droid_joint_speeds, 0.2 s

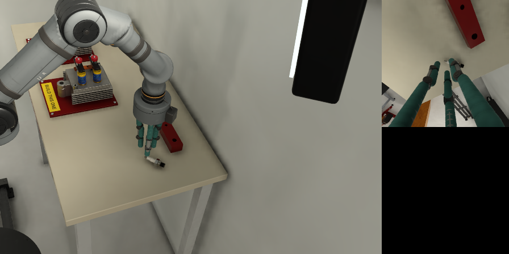R joints 38 -38 39 100 -13 48 67, 571 -101 910, 0 0 -100, 99 17 0, 30. Torso joints 781. Base. Camera 225 -830 1808, 40 59 -70, 89 -42 15

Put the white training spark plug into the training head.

[0.05, 0.01, 0.14, 0.01, 0.10, -0.22, -0.09, 0.77, 0.000, 0.000, 0.000, 0.00]
